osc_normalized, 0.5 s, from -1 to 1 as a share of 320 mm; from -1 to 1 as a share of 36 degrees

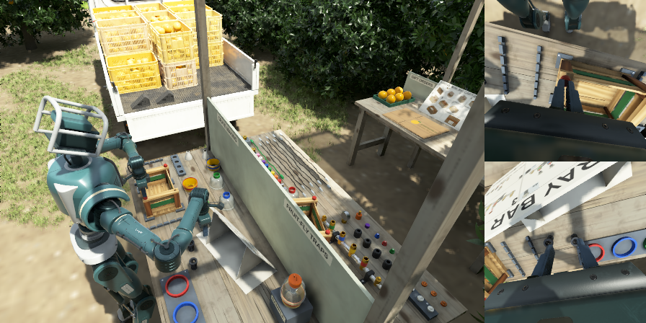R 381 -331 214, 0 -1 -100, -21 -98 1, 44. L 265 91 175, -1 0 -100, 21 98 0, 6. Base. Camera -16 -1172 1297, 47 64 -61, 81 -59 0

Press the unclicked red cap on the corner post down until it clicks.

[0.000, 0.000, 0.000, 0.000, 0.000, 0.000, 0.20, 0.001, -0.001, -0.039, 0.000, 0.000, 0.000, 0.86, 0.000, 0.000, 0.000]
